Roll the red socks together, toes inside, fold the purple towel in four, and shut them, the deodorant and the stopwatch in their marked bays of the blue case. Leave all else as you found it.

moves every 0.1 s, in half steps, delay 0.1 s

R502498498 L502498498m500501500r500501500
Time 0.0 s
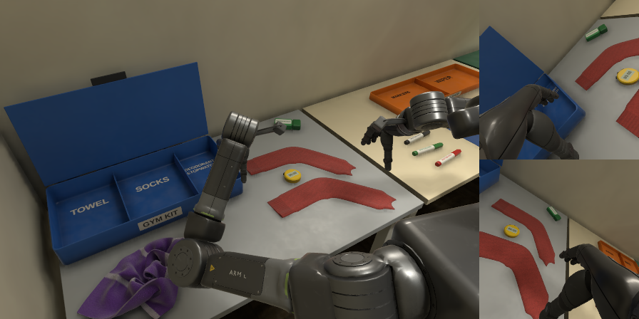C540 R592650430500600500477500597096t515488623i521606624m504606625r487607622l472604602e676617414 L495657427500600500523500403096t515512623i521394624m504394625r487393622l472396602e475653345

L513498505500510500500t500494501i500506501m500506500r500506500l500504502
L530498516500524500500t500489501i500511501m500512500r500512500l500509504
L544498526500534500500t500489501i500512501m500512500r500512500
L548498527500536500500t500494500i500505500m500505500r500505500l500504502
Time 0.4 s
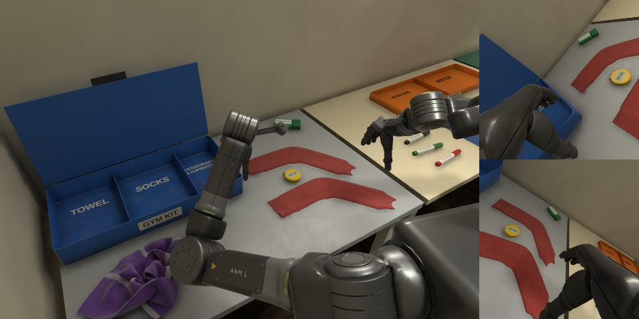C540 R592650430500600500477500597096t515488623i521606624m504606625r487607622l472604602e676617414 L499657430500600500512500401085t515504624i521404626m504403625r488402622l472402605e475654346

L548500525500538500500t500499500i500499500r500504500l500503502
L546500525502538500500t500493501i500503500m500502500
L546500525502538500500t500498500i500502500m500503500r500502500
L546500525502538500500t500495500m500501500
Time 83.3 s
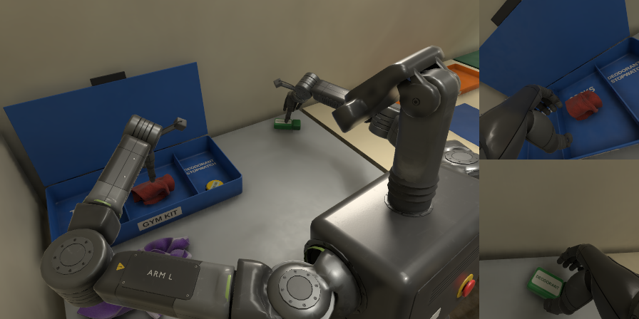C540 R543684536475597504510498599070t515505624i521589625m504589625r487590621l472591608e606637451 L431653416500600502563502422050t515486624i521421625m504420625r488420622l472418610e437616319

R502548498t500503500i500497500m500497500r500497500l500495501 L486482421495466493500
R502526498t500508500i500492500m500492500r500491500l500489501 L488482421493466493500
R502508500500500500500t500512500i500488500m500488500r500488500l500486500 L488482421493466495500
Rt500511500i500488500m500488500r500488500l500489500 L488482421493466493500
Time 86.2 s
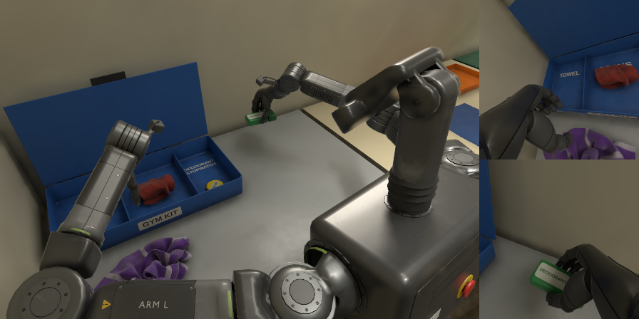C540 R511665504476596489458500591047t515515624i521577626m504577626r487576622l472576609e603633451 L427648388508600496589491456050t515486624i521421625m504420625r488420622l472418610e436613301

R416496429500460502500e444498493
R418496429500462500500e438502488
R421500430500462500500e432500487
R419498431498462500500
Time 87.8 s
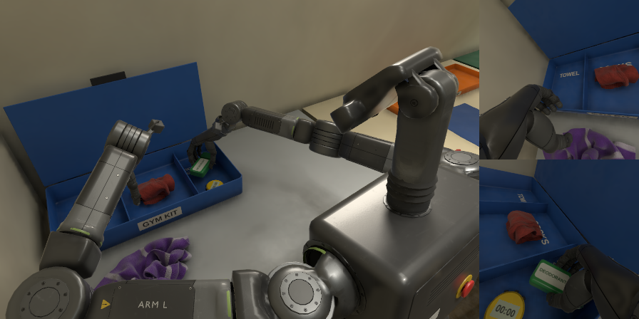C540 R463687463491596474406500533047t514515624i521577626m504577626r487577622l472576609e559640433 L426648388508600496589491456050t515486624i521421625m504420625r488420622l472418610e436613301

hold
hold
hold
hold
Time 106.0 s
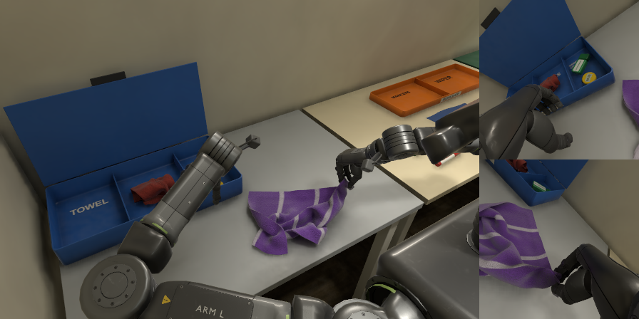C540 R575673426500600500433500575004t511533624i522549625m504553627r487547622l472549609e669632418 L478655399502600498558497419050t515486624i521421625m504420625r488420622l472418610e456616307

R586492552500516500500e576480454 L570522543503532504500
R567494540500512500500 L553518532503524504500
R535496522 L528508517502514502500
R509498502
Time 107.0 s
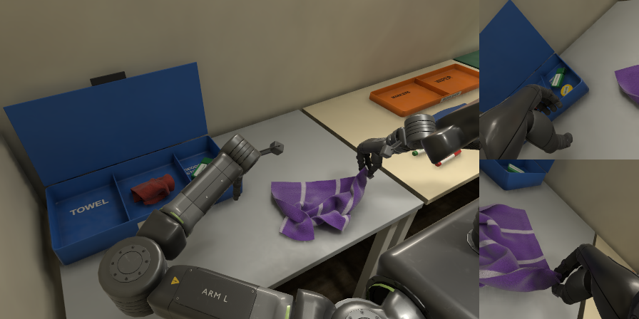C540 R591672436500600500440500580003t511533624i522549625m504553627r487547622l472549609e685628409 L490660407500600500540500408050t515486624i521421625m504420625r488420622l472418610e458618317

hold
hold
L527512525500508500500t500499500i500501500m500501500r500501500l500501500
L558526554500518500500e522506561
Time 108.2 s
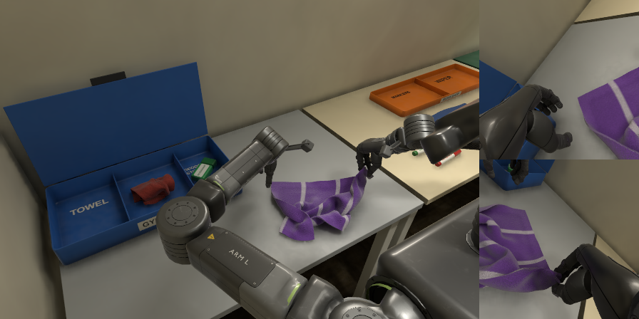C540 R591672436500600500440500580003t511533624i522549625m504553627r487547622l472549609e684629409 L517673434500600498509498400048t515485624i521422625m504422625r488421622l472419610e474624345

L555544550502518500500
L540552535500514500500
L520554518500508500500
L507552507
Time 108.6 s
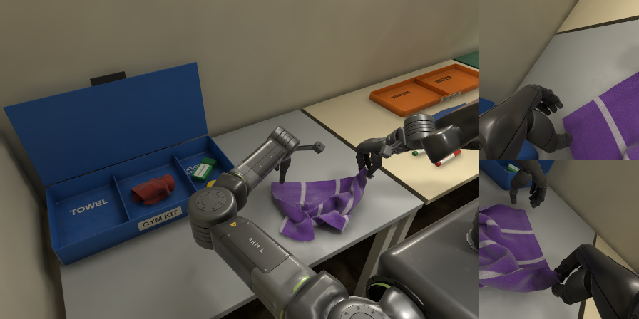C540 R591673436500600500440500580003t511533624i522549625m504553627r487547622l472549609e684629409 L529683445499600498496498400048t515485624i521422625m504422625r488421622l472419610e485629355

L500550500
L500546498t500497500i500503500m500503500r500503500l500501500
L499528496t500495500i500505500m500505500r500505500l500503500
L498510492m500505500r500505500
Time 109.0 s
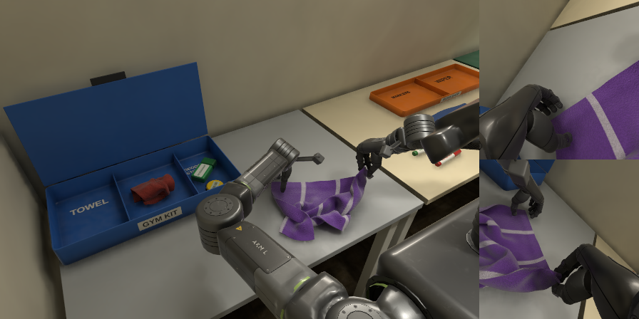C540 R591672436500600500440500580003t511533624i522549625m504553627r487547622l472549609e684629409 L530694446499600498494498400047t515484624i521422625m504422625r488422622l472419610e487636356

L498506490t500495500i500505500m500505500r500506500l500503500e495498497
L496506491t500496500i500505500m500505500r500506500l500503500
L496506491500500500500t500496500m500505500r500506500l500503500
L498506490498500500500t500496500i500505500m500505500r500506500l500503500
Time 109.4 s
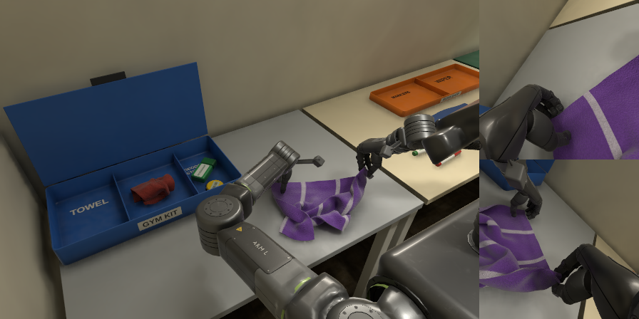C540 R591672436500600500440500580003t511533624i522549625m504553627r487547622l472549609e684629409 L531694445499600498494498400037t515481624i521429625m504429625r488429622l472423610e487635355

L498506490t500496500i500505500m500505500r500506500l500503500
L498506490t500496500i500505500m500505500r500506500l500504500
L496504489498500500500t501496500i500505500m500505500r500506500l500504500
L496506489t501496500i500505500m500505500r500506500l500504500
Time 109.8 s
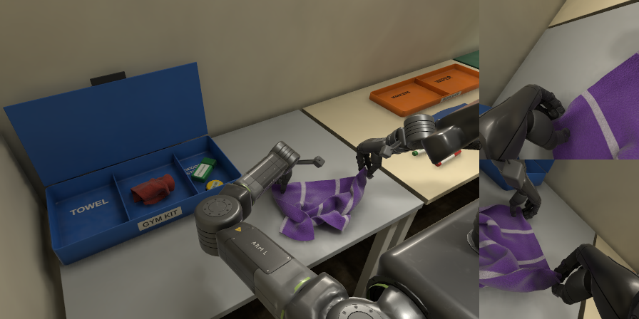C540 R591673436500600500440500580003t511533624i522549625m504553627r487547622l472549609e684629409 L531694444499600497494497400026t514476624i521435625m504435625r488437622l472427610e486635355

L498506490498500498500t500497500i500505500m500505500r500506499l500505500
L498506488498500498500t500497501i500505500m500505500r500506499l500505500
L498506488496500501500t500497501i500505500m500505500r500506500l500506500
L498506488496500501500t500497501i500505500m500505500l500506500
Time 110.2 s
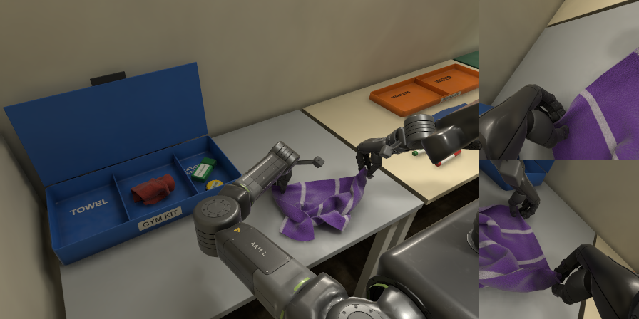C540 R591672436500600500440500580003t511533624i522549625m504553627r487547622l472549609e684629409 L530694443500600495494495400015t515471624i521440625m504442625r488445621l472433610e486635355

Lt500496500i500506500m500506500r500505500l500506500
Lt500495500i500506500m500506500r500506500l501506500
Lt500495500i500506499m500506499l501506500
Lt500496500i500507498m500506499l500506499
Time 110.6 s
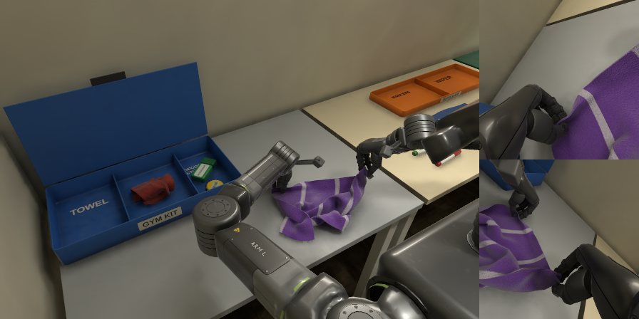C540 R591672436500600500440500580003t511533624i522549625m504553627r487547622l472549609e684629409 L530694442500600494494494400005t515467625i521446626m504447626r487451622l472441610e486635355

Lt501491498i499506498m500504498l500508499
L497504496t502479492i498512495m500507496
L497486495t504468486i498518492m501510494
L497466496t504467484i498519491m501511494
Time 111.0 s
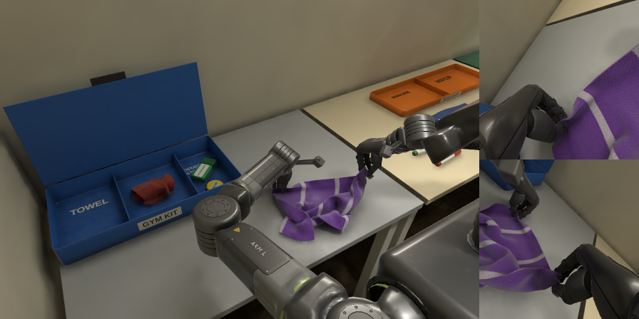C540 R591672436500600500440500580003t511533624i522549625m504553627r487547622l472549609e684629409 L530694442500600494494494400002t515466625i521448626m504449626r487453622l472450609e486635355

L497450496t505468485
L499448496
L499466496
L500484498
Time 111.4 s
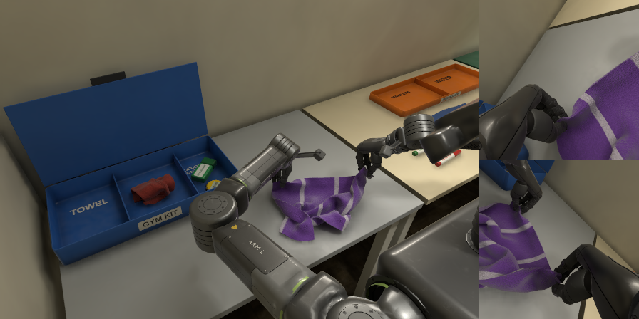C540 R591672436500600500440500580003t511533624i522549625m504553627r487547622l472549609e684629409 L530686442500600494494494400000t514464624i522449626m503449626r487453622l472451609e485631354

Lt505469486i497519492
hold
Lt505468485
Li498519491m502512494
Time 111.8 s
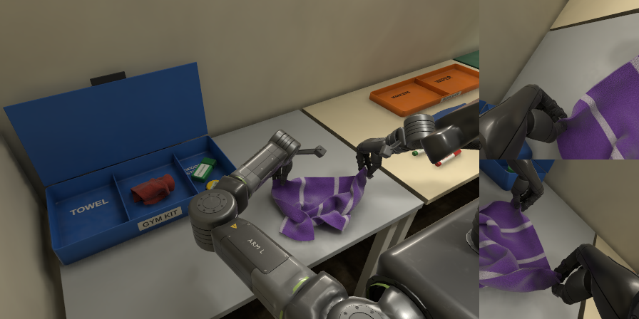C540 R591672436500600500440500580003t511533624i522549625m504553627r487547622l472549609e684629409 L530685442500600494494494400000t513464624i521449626m503449626r487453622l472451609e484630354

hold
Lt505467485
hold
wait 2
R518496507t507531488i497484492m501488494
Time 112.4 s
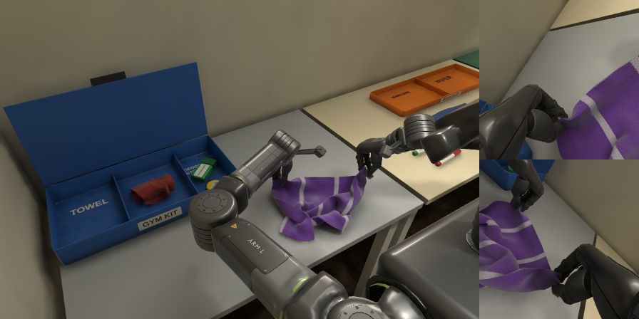C540 R591672436500600500440500580003t511533624i522549625m504553627r487547622l472549609e684629409 L530685442500600494494494400000t513464624i523450626m501450626r488454622l472451609e484630354

R533494514500498500500t506525491i497487494m501489495
R544492518500496500500t506521493i498489495m501490495
R542492518500496500500t505518495i497491496m500491496
R543492520500496500500t505517496i495493497
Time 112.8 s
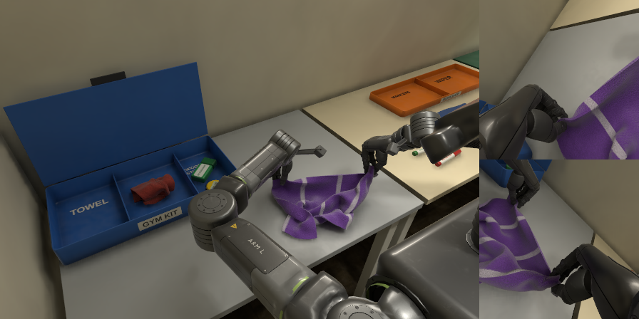C540 R596672439500600500439500579003t511533624i525547625m504554628r487547622l472549609e689627405 L530685442500600494494494400000t513464624i523450626m501450626r488454622l472451609e484630354

R542492518500496500500t505515496
R544492518502496500500t505514496i498493497
R544492518502496500500t505511497m501495498
R545492520
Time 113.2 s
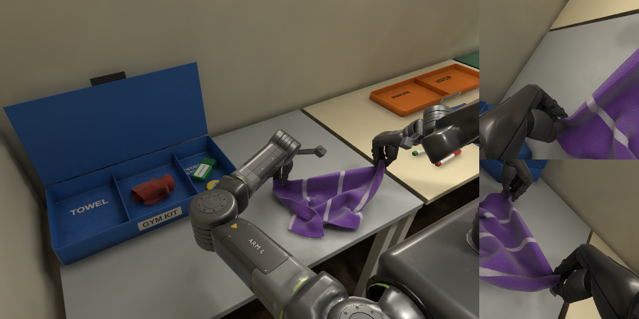C540 R605671443500600500437500578001t510535624i521551626m503550626r487547622l472549609e695625399 L531685442500600494494494400000t513463624i523450626m501450626r488454622l472451609e485630354

R542492518500498498500t505510497i499490496
R531494512500498498500i499489496
Rt503507498m501495497
R506498501
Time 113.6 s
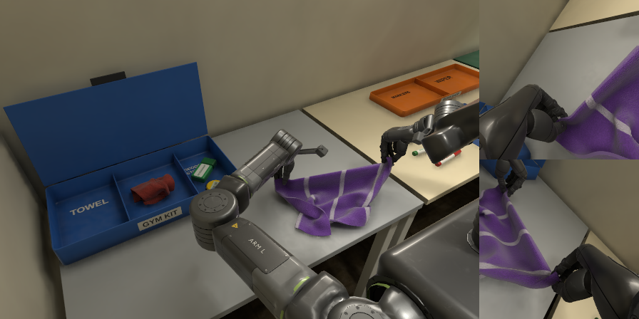C540 R612670446499600500435500576000t513537624i522555627m504551627r487547622l472549609e699623394 L532684442500600494494494400000t514463624i523450626m501450626r488454622l472451609e485630355

hold
hold
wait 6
L479496486500494502500
L466492474502488502500e473490479
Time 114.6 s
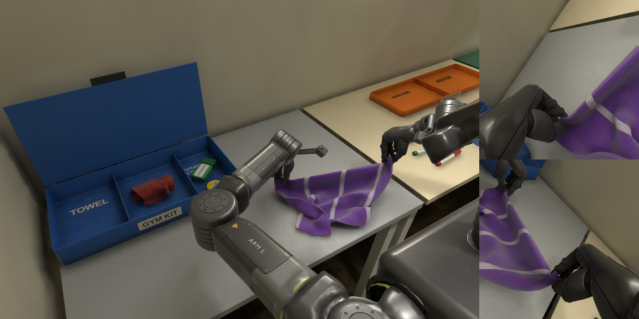C540 R612670447499600500435500576001t513538624i523556627m504551627r487547622l472549609e700623394 L531684442500600494494494400000t514463624i523450626m501450626r488454622l472451609e485630355

L458490466505484503500e465488470
L458490466505484503500e467492470
Rt502506498 L469488467506486501500e470496471
L471488469504486499500e472496473
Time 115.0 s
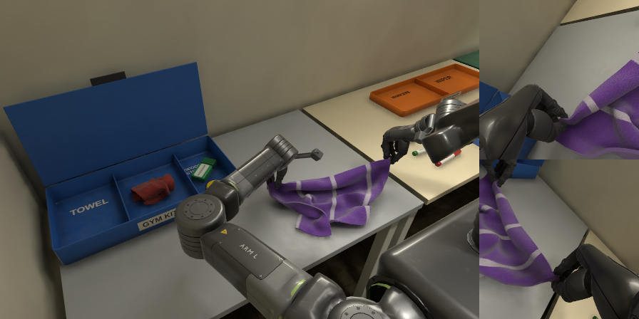C540 R613670447500600500435500576000t514537624i522551626m504550626r487547622l472549609e700623394 L524683436500600497505497400000t513463624i523450626m501450626r488454622l472451609e479629349

L471488467504486499500
L472488471504486499500
L482492479
hold
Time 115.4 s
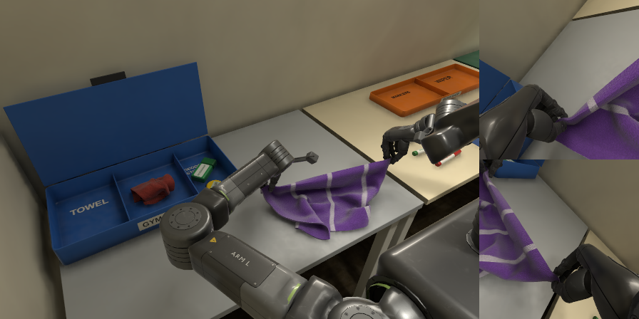C540 R613670447500600500435500576000t514537624i522551626m504550626r487547622l472549609e700623394 L519681430500600500514500401000t513463624i523450626m501450626r488454622l472451609e473628343

hold
L498498498500500502500
hold
hold
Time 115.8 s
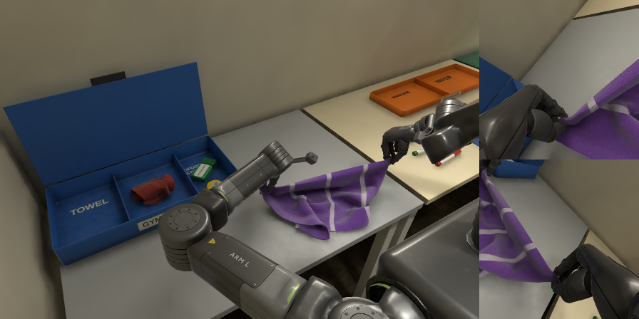C540 R613670447500600500435500576000t514537624i522551626m504550626r487547622l472549609e700623394 L518681430500600500515500401000t513463624i523450626m501450626r488454622l472451609e472628343

hold
hold
R496496499500502500500 L495494495
R472486502500510500500t502514496i498488495m500494497 L478474482500496500500
R444474503500520500500t503524491i497482493m501491496 L459448467500492500500
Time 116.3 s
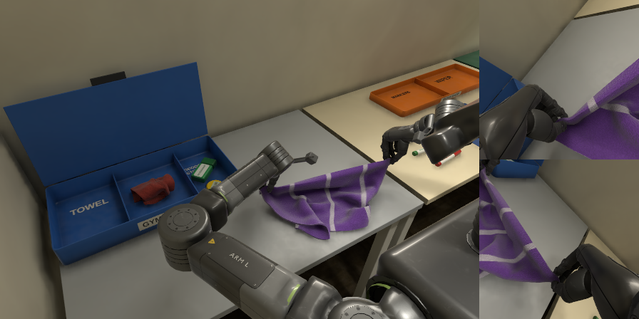C540 R612670447500600500436500577000t514537624i522551626m504550626r487547622l472549609e699623394 L518680429499600500515500401000t513463624i523450626m501450626r488454622l472451609e472628342

R425468503500526500500t505529487i497479491m501490495e442510565 L445434460500490500500
R423468503502526500500 L447432460500490500500
R423468503502526500500t504529486 L449432461500490500500
R425468505500524500500m501490495 L452434465500492500500
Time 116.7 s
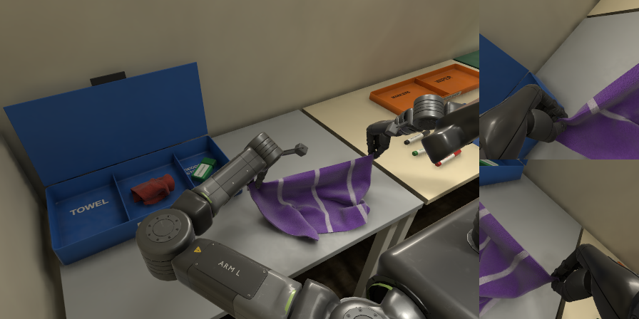C540 R597664448500600500450500587000t514538624i522550626m504549626r487547622l472549609e688625406 L508668422499600500522500402000t513463624i523450626m501450626r488454622l472451609e466622334

R428458519502512500500 L449436482500492500500e483466469
R435448531502500502500 L447440498502492500500
R438444539502492502500 L445440511502490500500
R441442540502490502500 L445442513502490502500
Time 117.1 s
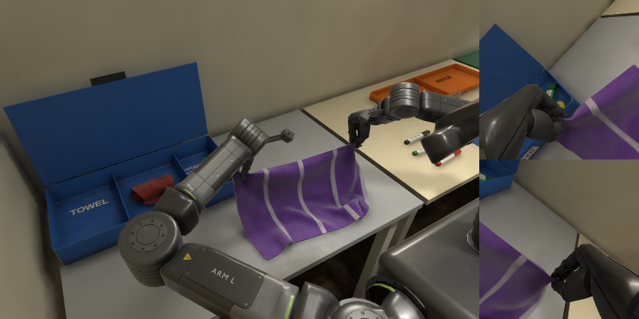C540 R583656453499600500456499590000t514538624i521550626m505549626r487547622l472549609e672625417 L497655419500600501527501404000t513463624i523450626m501450626r488454622l472451609e463616328

R438442539504490501500 L445444511502490502500
R438442539504490501500m500490494 L445442511502492502500
R438442539502492502500e433472522 L445442511502492502500
R444440534502492502500e436468517 L451440508502492502500
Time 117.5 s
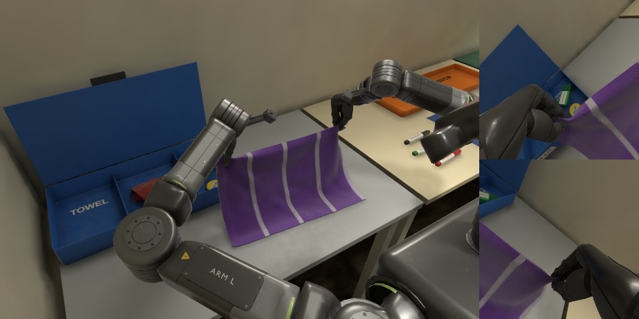C540 R571644462499600502450498587000t514538624i521550626m503548626r487547622l472549609e659622423 L486644422499600502534502406000t513463624i523450626m501450626r488454622l472451609e463612326

R463430509504492501500e455466509 L469430488504492501500
R485416485e476464503 L489416467504494501500
R498408468503496504500e486462501 L503410453502494502500
R500414469503496504500e485462499 L503414456502496502500e499462484
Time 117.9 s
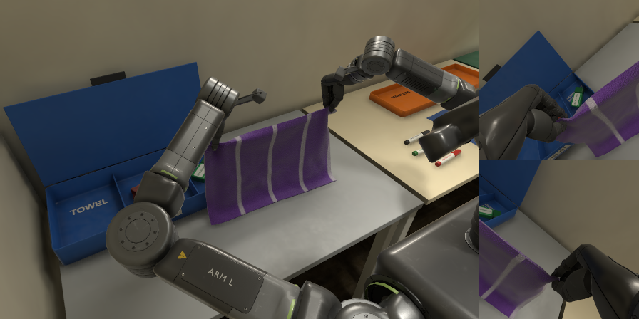C540 R564629463498600504446496584000t514538624i521550626m502548625r487547622l472549609e649615425 L480629419498600504538505408000t513463624i522450625m501450626r488454622l472451609e462606324

R494432491 L496432482e505468493
R488454513 L489454508
R487470525 L487470525
R490474520 L490474522498500500500
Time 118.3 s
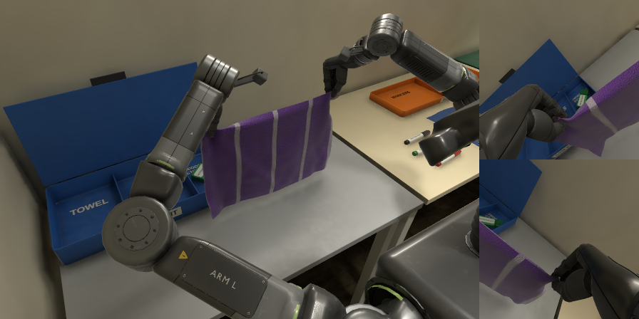C540 R562617462497600504445495583000t514538624i521550626m502548625r487547622l472549609e646609425 L479617417498600505539506408000t512463624i522450625m501450626r488454622l472451609e463600323

R506510491497500496500 L506512491496500499500
R524554456493500495500 L524554456491500496500
R533580440491500494500e546536497 L531580439489498496500
R534580438491500494500e548534494 L534580436489500496500
